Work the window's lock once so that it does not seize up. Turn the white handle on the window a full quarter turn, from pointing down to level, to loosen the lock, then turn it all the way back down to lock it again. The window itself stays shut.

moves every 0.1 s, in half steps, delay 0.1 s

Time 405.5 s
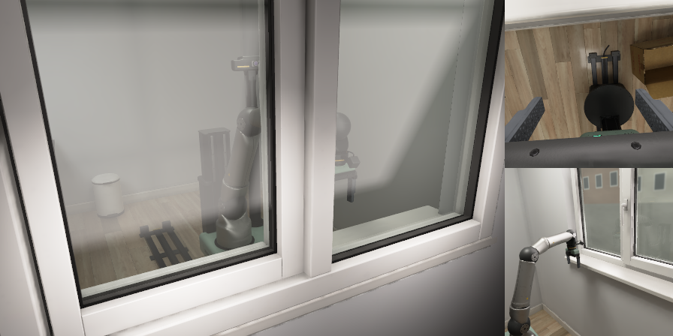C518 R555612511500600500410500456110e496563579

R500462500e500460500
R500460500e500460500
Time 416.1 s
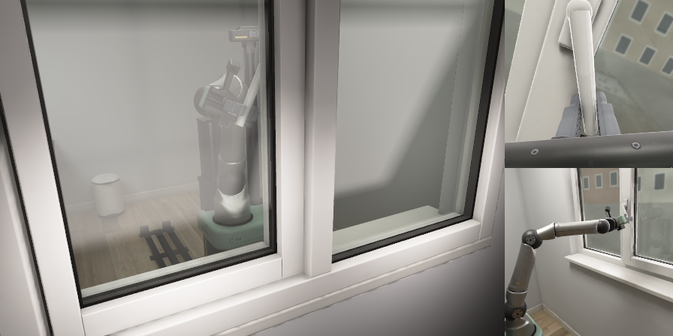C518 R498530427541498409417457463017e484537570

R573518520518492470500
R575512522517492469500
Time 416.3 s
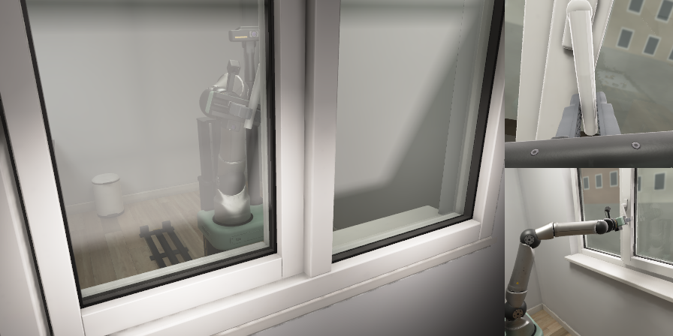C518 R501531428541499409412471461017e484537572

R575506522517492469500
R573502522514490473500
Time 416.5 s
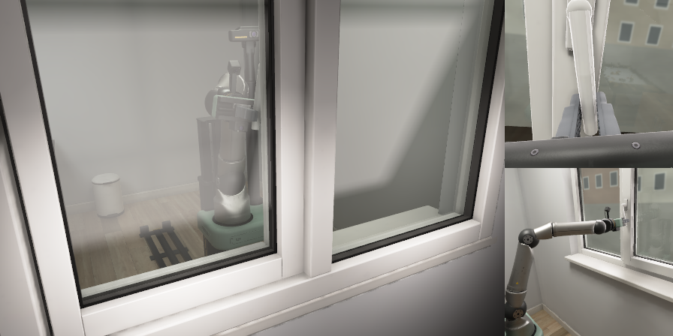C518 R503532429541499409410481460017e484536574

R564500517509490484500
hold
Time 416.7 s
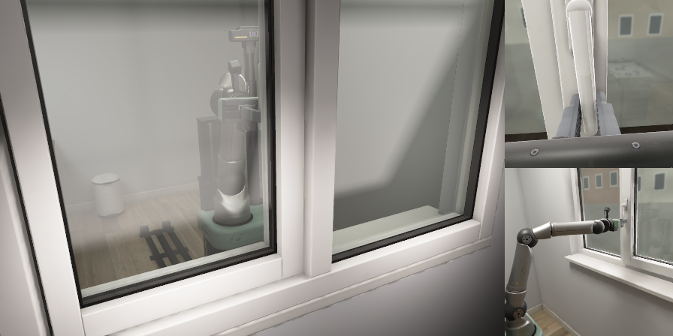C518 R507532431540500409409498460017e484535575

hold
R529500506500490500510
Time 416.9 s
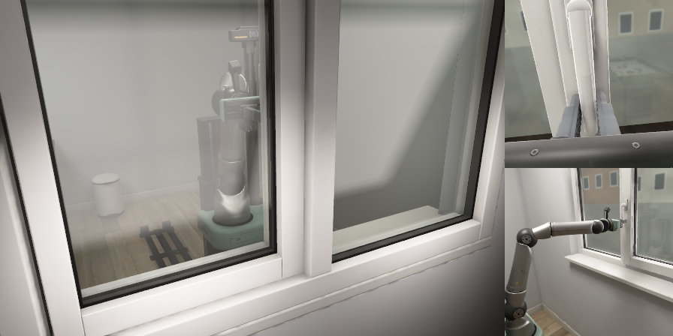C518 R507532431540500409409500460017e484535575

R510500501500490500523
R495500497
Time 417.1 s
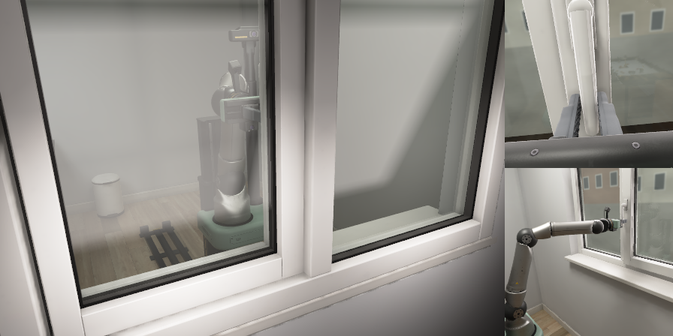C518 R509532431543500410410500457030e484535575

R485500500500498500515
R485500523
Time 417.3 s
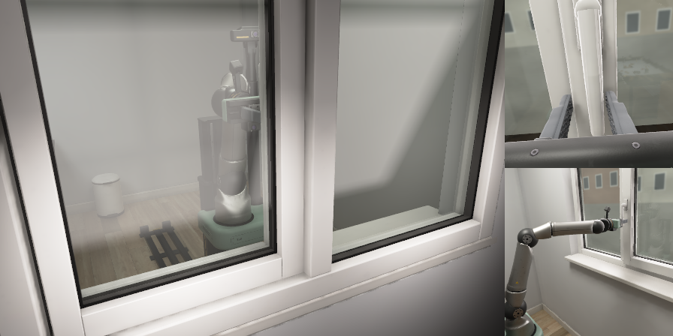C518 R508532431544500410410500456040e484536574

R473500547500500500540
R458498571500500500540
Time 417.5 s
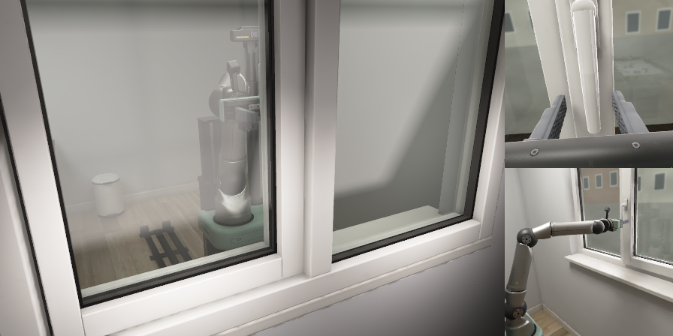C518 R507533433545500411411500455055e483535576

R458500588500500500526
R454500593
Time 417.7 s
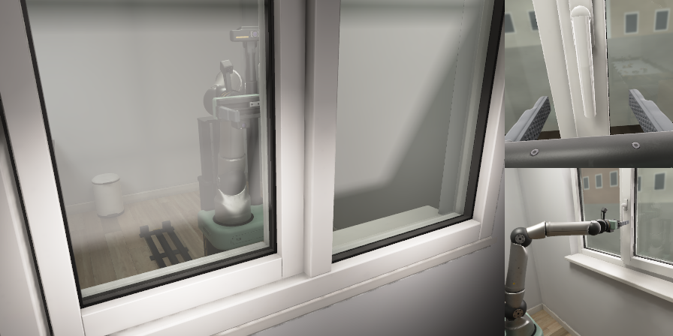C518 R502532441544500410410500456095e480532584

R456500588
R465502569
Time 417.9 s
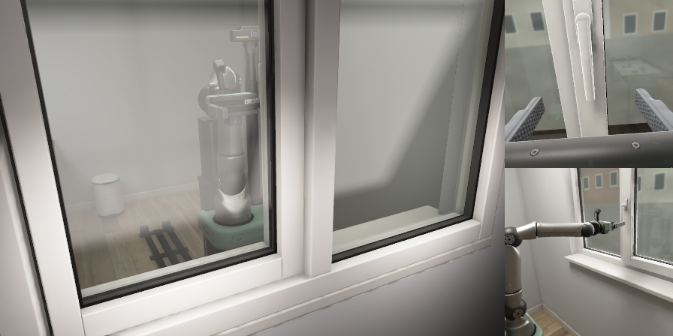C518 R497532451544499410410500456110e475530594

R475502547
R487502524
